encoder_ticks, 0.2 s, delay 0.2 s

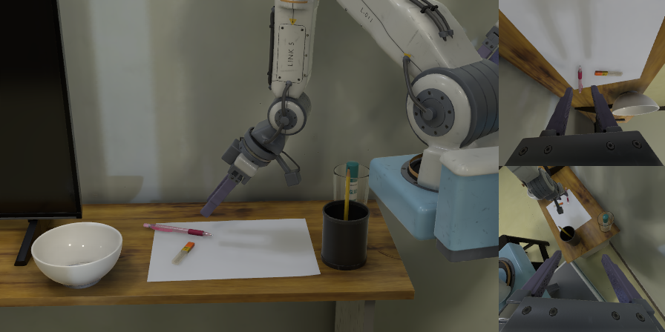R joints -28 -6 145 62 27 115, 518 52 760, 18 55 -82, 67 -68 -31, 80. L joints 27 48 129 37 -34 2, 637 460 539, 29 53 -80, -91 42 -6, 36. Torso joints 426. Camera -485 627 1105, 90 -19 -40, -21 -98 -1
1730,1985,3697,2749,2358,3359,80,2357,2591,3511,2468,1659,2067,36,426

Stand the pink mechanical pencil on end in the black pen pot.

1731,1985,3697,2749,2359,3358,80,2353,2613,3500,2451,1641,2023,36,426
